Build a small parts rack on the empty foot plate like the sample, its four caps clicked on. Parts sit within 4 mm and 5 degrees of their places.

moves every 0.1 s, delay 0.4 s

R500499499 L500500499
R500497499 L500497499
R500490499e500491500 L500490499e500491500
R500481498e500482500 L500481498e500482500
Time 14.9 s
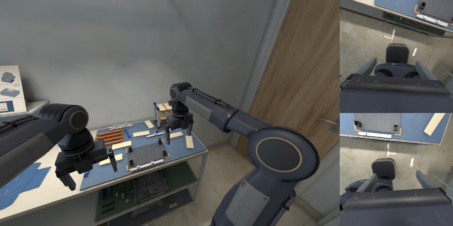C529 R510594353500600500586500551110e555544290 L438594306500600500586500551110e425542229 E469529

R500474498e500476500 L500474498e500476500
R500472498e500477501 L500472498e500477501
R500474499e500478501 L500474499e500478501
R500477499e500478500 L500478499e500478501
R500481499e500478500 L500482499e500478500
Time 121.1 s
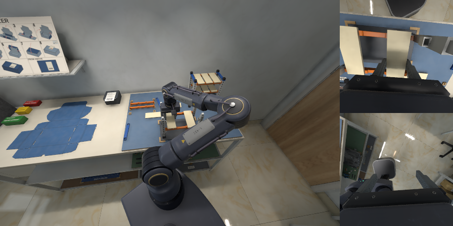C549 R628586234500600500561500421110e570536182 L499649366500600500401500487053e553572313 E553549

L499503499
hold
hold
hold
L499500500500500500510
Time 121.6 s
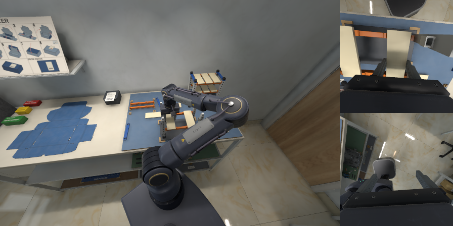C549 R628586234500600500561500421110e570536182 L499652366500600499401500487053e553573314 E553549

L499500499500500500509
hold
hold
L499500500
hold
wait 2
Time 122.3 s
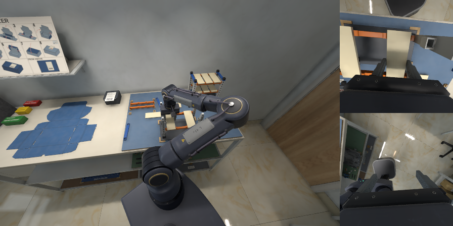C549 R628586234500600500561500421110e570536182 L499652366500600500401500487063e553573313 E553549

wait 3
L500490499
L500480499
L500470500e498492492
L501466503500501500508e497491493
L508469509500505500500e496492495
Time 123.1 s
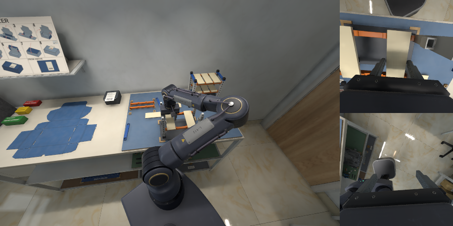C549 R628586234500600500561500421110e570536182 L499652366500600500401500487062e553573313 E553549

L515475517500510500500e496493498
L522487525500518500500e496497503
L526499530500526500500e495499509
L527509533500531499500e495501513
L526514533500533499500e494503517
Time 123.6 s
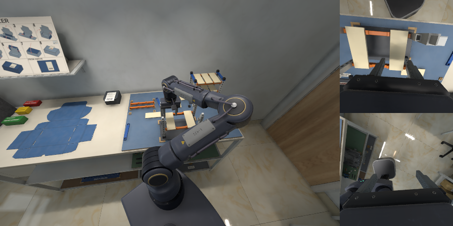C549 R628586234500600500561500421110e570536182 L502637369500600500400500492070e551568310 E553549

L522517535500535499500e493506522
L516517536501535499500e491508526
L509518539501535499500
L503518540501535500500
L495517540501535500500
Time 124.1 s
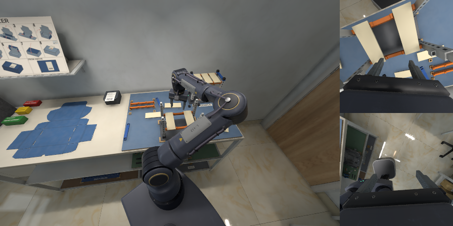C549 R628586234500600500561500421110e570536182 L515639384500600499408500540070e548569317 E553549

L489517540500534499500
L484517538500534499500e477518537
L482519538501533499500
L482526537501528500500
L482532535501521500500
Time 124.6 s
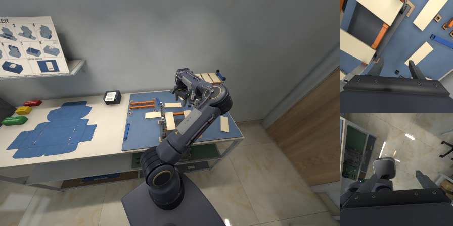C549 R628586234500600500561500421110e570536181 L517648405500600500449500586070e540575334 E553549

L487532524500512500500
L493526512
L498514503
hold
hold
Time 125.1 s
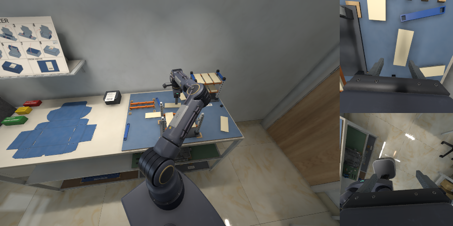C549 R628586234500600500561500421110e570536181 L509662424500600499496501600070e527588351 E553549

hold
hold
L500506499501500500500
L500512499
L500517499501500500500e504512502
L499517499
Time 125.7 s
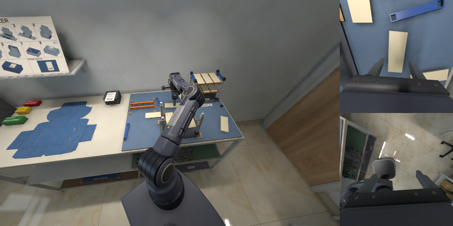C549 R628586233500600500561500421110e570536181 L508667426500600499497501600070e527590352 E553549

L499516499
L500512499500500500473
L500507499
L500503499
hold
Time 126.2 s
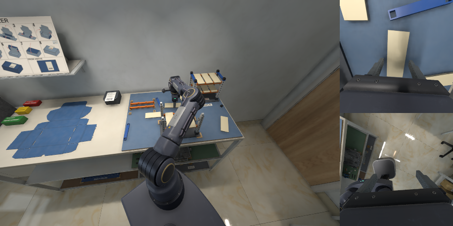C549 R628586234500600500561500421110e570536181 L508675426500600501497499600070e528595353 E553549

hold
hold
hold
hold
L499488499
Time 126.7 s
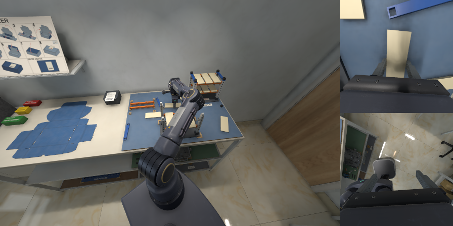C549 R628586234500600500561500421110e570536181 L508677426500600500497500600053e528596353 E553549

L499474498
L500457497
L500448494500501500500e500473490
L501450488500506500500e504472486
L502458482500513500500e506471482
L503466475500520500500e508469478
L503472470500526500500e508469475
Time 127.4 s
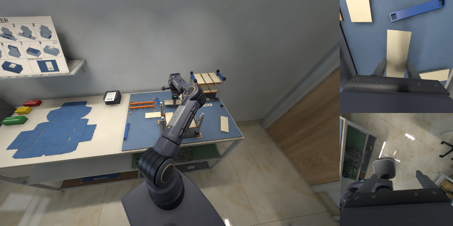C549 R628586233500600500561500421110e570536181 L508662425500600501497499600053e528587350 E553549

L504478464499530500500
L504483460499532501500
L505488458500532501500
L505492457500533500500
L505495456499533500500e499470465
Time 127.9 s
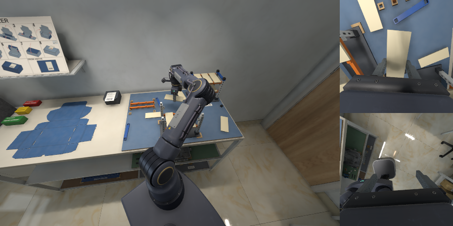C549 R628586233500600500561500421110e570536181 L510646412500600501534499594053e531571338 E553549

L505496456499532500500e496473466
L505497456500532500500e492474465
L505498455500533500500
L505499454500531501500
L505500453500527501500
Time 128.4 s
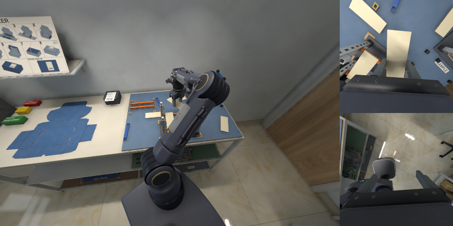C549 R628586234500600500561500421110e570536181 L513642390500600501579499561053e531554320 E553549

L505503458499518500500
L503506466499509500500
L501512481
L500515494
L499511500e506504506
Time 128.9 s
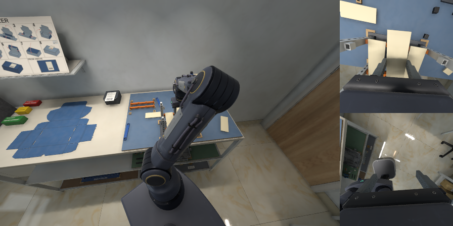C549 R628586234500600500561500421110e570536182 L516642368500600501599499516053e524542302 E553549

Le504502502
hold
hold
L499502500500501500500
L499505500
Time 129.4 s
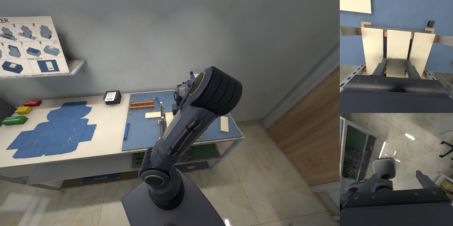C549 R628586234500600500561500421110e570536181 L516648363500600500599500513053e525542301 E553549

L499506500
L499505500
L499505500
L499505499
L499504499
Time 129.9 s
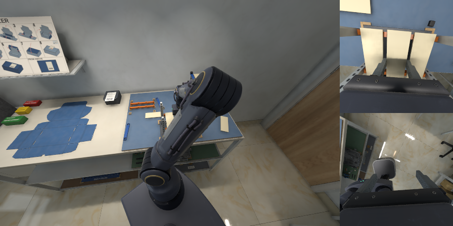C549 R628586234500600500561500421110e570536182 L516649363500600500599500513053e525543302 E553549

L499503499
hold
hold
hold
L499500500500500500510
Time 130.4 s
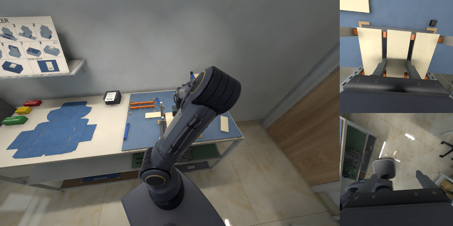C549 R628586234500600500561500421110e570536182 L516652363500600500599500513053e525543304 E553549

L499500500500500500503
hold
hold
hold
L499500499
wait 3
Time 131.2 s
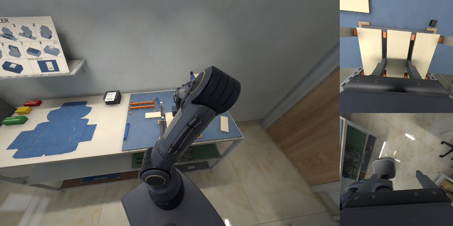C549 R628586234500600500561500421110e570536182 L516652363500600500599500513056e525543304 E553549

L499491500500500499500
L499482501
L497476505
L493479512500499500474
L485487528500494500500
L478496543500488500500e505515536
L474504553500480500500e510524548
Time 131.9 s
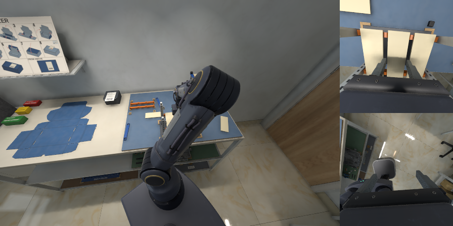C549 R628586234500600500561500421110e570536182 L516646364501600500599499513056e523541301 E553549

L472509556500473500500e510530553
L470511554500469500500e504533553
L467512552500467500500e499537552
L463513549500466500500e493538550
L460513546501466500500e486538547
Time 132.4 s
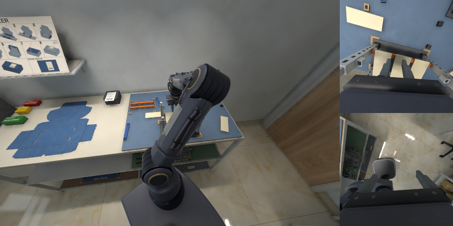C549 R628586234500600500561500421110e570536181 L506645385501600500592500538030e525550319 E553549

L455513542501466500500e479537544
L452513537501467500500e474536540
L448512532501466500500e468533536
L446512527501466500500e464533532
L443512524501468500500e459534529
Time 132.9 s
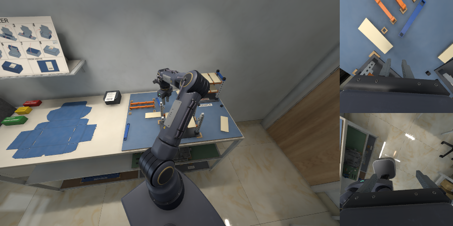C549 R628585234500600500561500421110e570536181 L486651410500600499555500583030e520569344 E553549

L443513522501471500500
L445514519500478500500
L450514517500485500500
L463513512501492500500
L477511508
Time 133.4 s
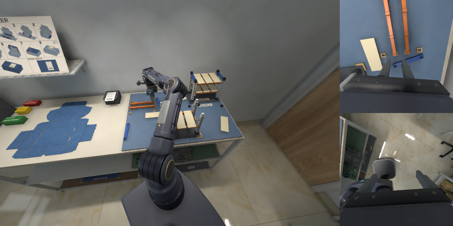C549 R628585234500600500561500421110e570536181 L461658423500600499506501600030e505583358 E553549

L491506503
hold
hold
hold
hold
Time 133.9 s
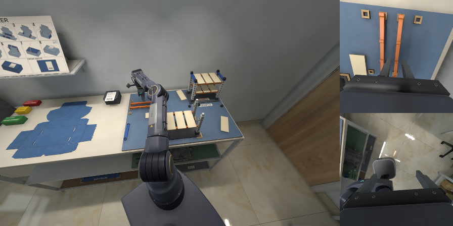C549 R628585234500600500561500421110e571536181 L442665430501600499486501599030e483598364 E553549

hold
L500498499
hold
L500498499
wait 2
L501505498
L501511498501500501500
L501516498
L501517499
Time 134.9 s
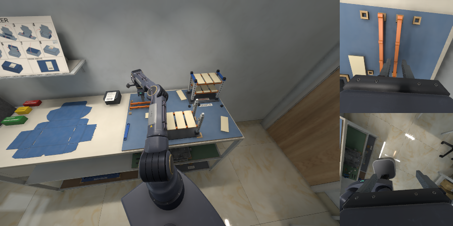C549 R628585234500600500561500421110e570536181 L442665430500600500487500599030e483598364 E553549

L500515499
L499512499500500500470
L499507498
L500503498
hold
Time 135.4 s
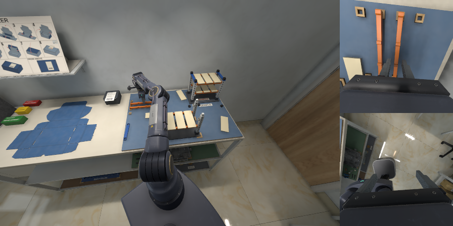C549 R628585234500600500561500421110e570536181 L443672430500600501487499599030e484601365 E553549

hold
hold
hold
hold
hold
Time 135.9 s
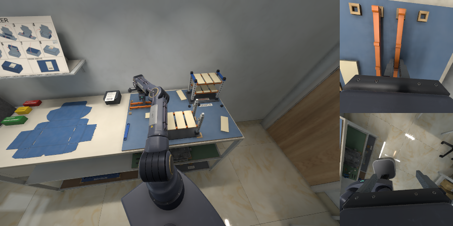C549 R628585234500600500561500421110e570536181 L443675430499600500487499599011e484602365 E553549

L500491499
L501483499
L505478496e508489499
L511478492e518485497
L524474485
L536470478
L544468474
L547468472
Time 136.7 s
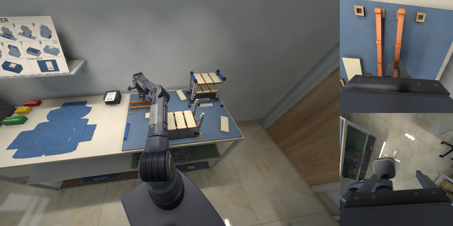C549 R628585234500600500561500421110e571536181 L444669430500600501487499599011e488597364 E553549

L548469471e543467474
L548469471e541470470
L548469471e537471467
L548469471499500500500e533472465
L548469471e530474463
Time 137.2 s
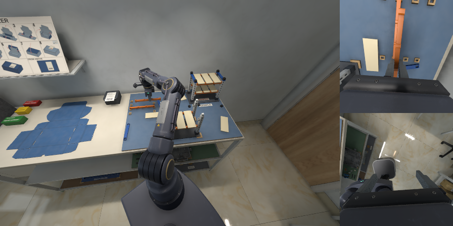C549 R628586234500600500561500421110e570536181 L463655419500600501487499599011e510578354 E553549

L547470472e528478462
L548469472e526480460
L547470472e523483461
L548471472e522485460
L545474473e519489463
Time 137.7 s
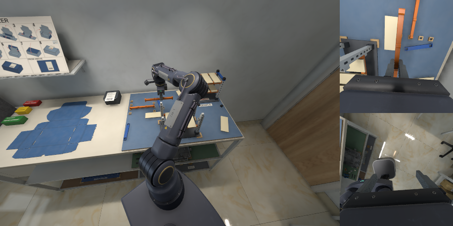C549 R628585234500600500561500421110e570536181 L488639405500600500487500599011e527564335 E553549

L537482478e515494471
L527491483e511498479
L515502486e508500487
L505510489e506501492
L500508493e503501497
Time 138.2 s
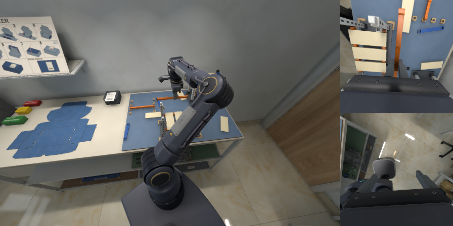C549 R628586234500600500561500421110e570536182 L512625391500600500487499599011e537557316 E553549

L499503497e501501499
Le500501501
hold
hold
hold
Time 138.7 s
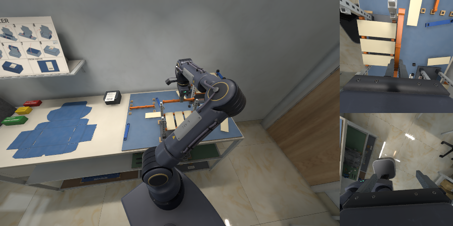C549 R628586234500600500561500421110e570536181 L518627386500600500487500599011e540557312 E553549

L499500500
hold
L499500500
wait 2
L499500495
L499501491500501499500
L500501489
L500501489
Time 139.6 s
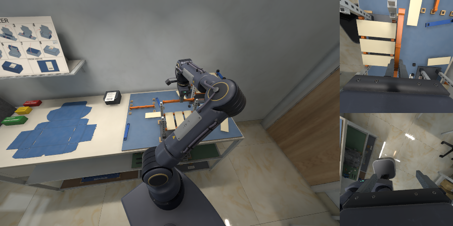C549 R628586234500600500561500421110e570536181 L518627386500600500487500599011e540557312 E553549

L500501492
L499501495
L499502498
L499504499
L500506499
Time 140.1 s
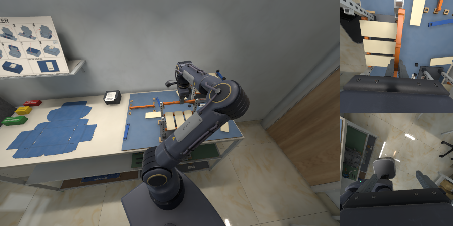C549 R628586234500600500561500421110e570536182 L518628382501600500488500599011e540556308 E553549

L500506499
L499506499
L499505499
L499503500
L499501500500500500500
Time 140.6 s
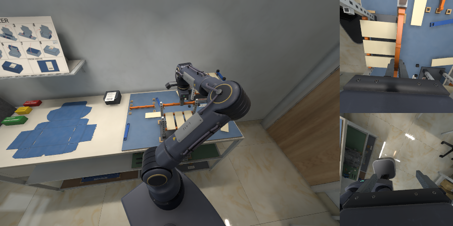C549 R628586234500600500561500421110e570536182 L518631381500600500488500599011e541556308 E553549

L499501500
hold
L499501500500500500513
hold
hold
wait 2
